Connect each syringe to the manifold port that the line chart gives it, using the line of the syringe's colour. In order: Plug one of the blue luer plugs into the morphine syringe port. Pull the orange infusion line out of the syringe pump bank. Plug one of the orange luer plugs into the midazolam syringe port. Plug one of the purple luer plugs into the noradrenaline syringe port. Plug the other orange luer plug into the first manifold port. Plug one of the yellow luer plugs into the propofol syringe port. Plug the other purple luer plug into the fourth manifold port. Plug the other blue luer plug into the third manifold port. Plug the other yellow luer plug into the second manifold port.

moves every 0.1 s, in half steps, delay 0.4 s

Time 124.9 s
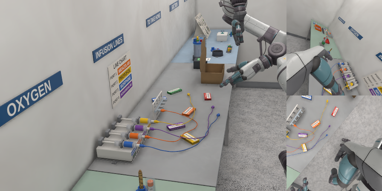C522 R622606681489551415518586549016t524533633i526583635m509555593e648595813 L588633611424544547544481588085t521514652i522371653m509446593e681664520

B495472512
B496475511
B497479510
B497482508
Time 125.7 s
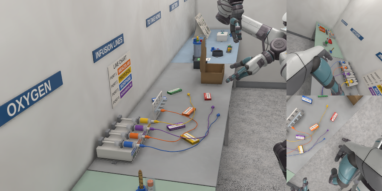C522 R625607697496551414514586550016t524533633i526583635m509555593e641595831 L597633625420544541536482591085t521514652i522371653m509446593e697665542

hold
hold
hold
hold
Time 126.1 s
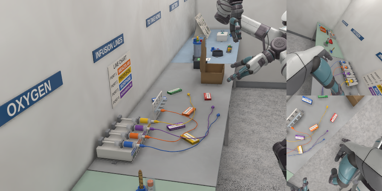C522 R626607700497551414513586550016t524533633i526583635m509555593e639595835 L599633627420544540535482592085t521514652i522371653m509446593e700665546

hold
hold
L490510521498510499500t500498501i500509502
L480522546495520497500t500494502i500512502
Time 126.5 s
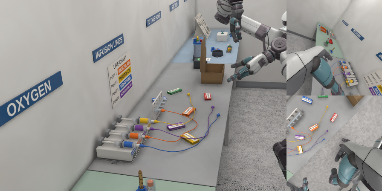C522 R626607699497551414513586550016t524533633i526583635m509555593e639595835 L599633626420544540535481592085t521514652i522371653m509446593e700664546

L469536571493530496500t500491501i500514501
L465542590491536496500t500489501i500512500e458530524
L467548598489540496500t500490500i500511500e455530529
L472548599489540496500t500490499i500510498e455532529
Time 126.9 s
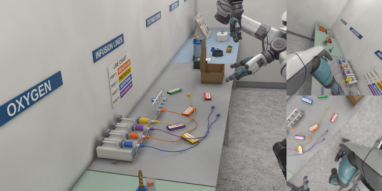C522 R626607699497551414513586550016t524533633i526583635m509555593e639595835 L597635630422545543540482590082t521513652i522376654m509446593e700665546

L476550598489540496500t500489500i500510493e456532533
L479552597487540497500t500490499i501510487e457530535
L486556598485538497500t500490496i502510484e457528535
L490558599485538497500t501489488i503509487e455528537
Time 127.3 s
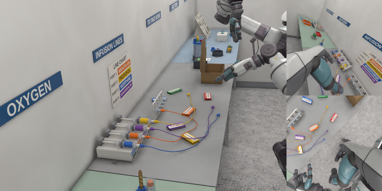C522 R626607699497551414513586550016t524533633i526583635m509555593e639595835 L592643647435551557559487580063t522501654i522390655m509446593e690672552

L492560598483538498500t502489482i502509493e455526537
L495564595482538500500t502491484i502510498e458524539
L501568592480538501500t501492491i501510500
L504572589479538499500t500491497i501510501
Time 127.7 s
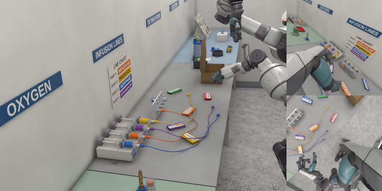C522 R626607699497551414513586550016t524533633i526583635m509555593e639595835 L588657672458561567581492558040t522487651i524406639m509446593e680678560

L505578585477538499500t500491499i500505500
L508584580473536500500t500493500i500504500e462514540
L511590573471536500500t500494500e462508540
L513592567469536501500t500493500i500501500e462508542
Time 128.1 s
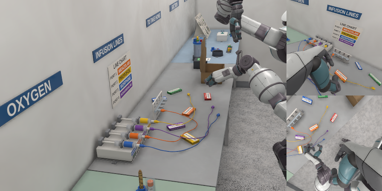C522 R626607699497551414513586550016t524533633i526583635m509555593e639595835 L588672693478571567594499533022t524474634i526418635m509446593e670684568

L515598556466536502500t500501499i500502499m500500499e464506541
L512598544464532502500t500502500i500500499m499500500e464502539
L509586531466528502500t500499500i500499500m499500500e469500534
L506572519471522500500i500499500m500500501e476498528
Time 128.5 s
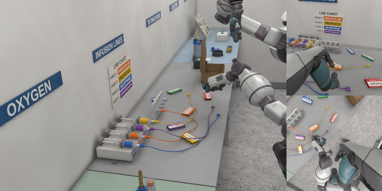C522 R626607699497551414513586550016t524533633i526583635m509555593e639595835 L591689708493582556600502509011t524466634i526423636m509446593e661687578

L504554507478516501500t500495500
L504538501484512502500t500499499i500502500m501500499
L502518500490506500500t500499500i500500501m500500499
Lt500500499i500501500
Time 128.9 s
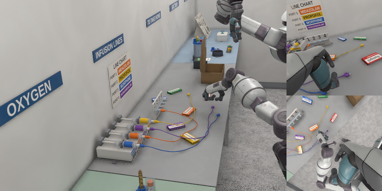C522 R626607699497551414513586550016t524533633i526583635m509555593e639595835 L594712717504595530598502482009t524464634i526423635m508446593e654688586

Lt500499500i500499500
Lm500500501
hold
L500500502e492474492
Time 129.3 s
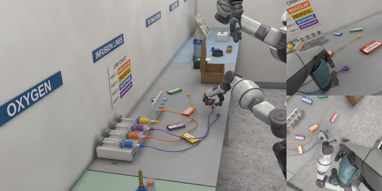C522 R626607699497551414513586550016t524533633i526583635m509555593e639595835 L595719717505598520597500474006t524461633i526424635m509446592e651688589

Le484448485
Le480436484
Le482436484
L500500500e483436488
Le484436491
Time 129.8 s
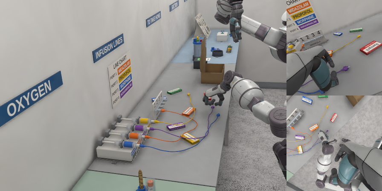C522 R626607699497551414513586550016t524533633i526583635m509555593e639595835 L595719717505598520597500475006t524461633i526423635m508446593e650686589

L502500501e484436493
Le483434498
Le484434500
Le486436501
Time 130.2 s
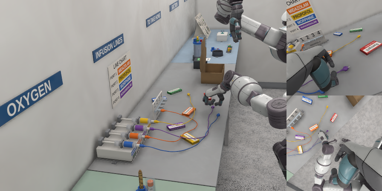C522 R626607699497551414513586550016t524533633i526583635m509555593e639595835 L595719717505598520597500475006t524461633i526423635m509446593e646672586

L500498502e486434503
Le487436505
Le487432507
L500500500e488434511
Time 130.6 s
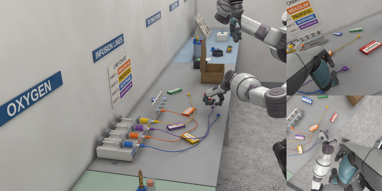C522 R626607699497551414513586550016t524533633i526583635m509555593e639595835 L595719717505598520597500475006t524461633i526423635m509446593e642658586

L500500502e489434513
Le490440517
hold
hold
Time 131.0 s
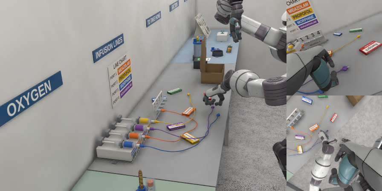C522 R626607699497551414513586550016t524533633i526583635m509555593e639595835 L595719717505598520597501475006t524461633i526423635m509446593e640644587

hold
hold
hold
L501506506502502500500e497498505
